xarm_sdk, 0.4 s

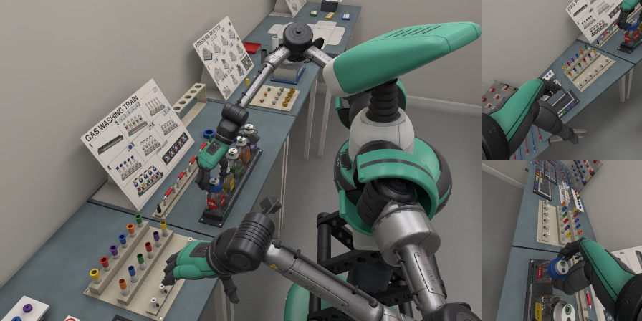R 481 -24 131, 0 0 -100, 61 79 0, 41, tips 15 20 124, 24 76 125, 6 75 125, -10 43 56, -22 42 51. L 378 433 298, -1 0 -100, -94 34 1, 96, tips 15 12 123, 21 -106 124, 4 -106 125, -13 -107 122, -28 -104 102. Base. Camera 231 828 908, 15 -77 -62, -98 -18 -2
right.set_servo_cartesian([480.8, -23.7, 130.8, -179.9, 0.0, 142.6])
right.set_gripper_position(359)
right.move_thumb(15.3, 19.8, 124.2)
right.move_index(24.5, 75.5, 125.4)
right.move_middle(6.4, 75.1, 124.9)
right.move_ring(-10.0, 42.9, 56.0)
right.move_little(-21.9, 41.7, 51.2)
left.set_servo_cartesian([377.7, 432.7, 298.1, 179.6, -0.4, -109.8])
left.set_gripper_position(850)
left.move_thumb(15.1, 12.0, 123.1)
left.move_index(21.1, -105.7, 124.2)
left.move_middle(4.0, -106.3, 125.3)
left.move_ring(-12.5, -106.8, 121.6)
left.move_little(-28.1, -104.4, 102.2)
base.move(0.0, 0.0, 0.0)

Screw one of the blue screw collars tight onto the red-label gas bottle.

right.set_servo_cartesian([480.8, -22.4, 130.1, -179.9, 0.2, 101.8])
right.set_gripper_position(228)
right.move_thumb(18.7, 50.5, 114.7)
right.move_index(22.2, 58.6, 122.0)
right.move_middle(6.1, 59.6, 120.0)
right.move_ring(-10.3, 42.3, 56.1)
right.move_little(-21.4, 41.3, 51.2)
left.set_servo_cartesian([377.6, 432.7, 298.1, 179.6, -0.4, -109.8])
base.move(0.0, 0.1, 0.0)
